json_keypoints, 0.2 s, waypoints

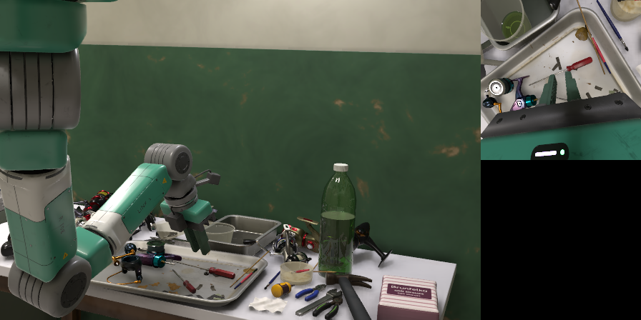R 533 26 816, 41 -13 -90, -29 -96 0, 18. Camera -611 -563 1236, 90 39 -17, 41 -91 3
{"arm": {"points": [483.1, 41.5, 923.9, 538.3, 44.5, 815.7, 527.3, 8.1, 815.8]}}

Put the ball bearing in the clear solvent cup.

{"arm": {"points": [492.3, 37.1, 922.5, 538.2, 42.2, 810.2, 526.6, 6.2, 810.2]}}
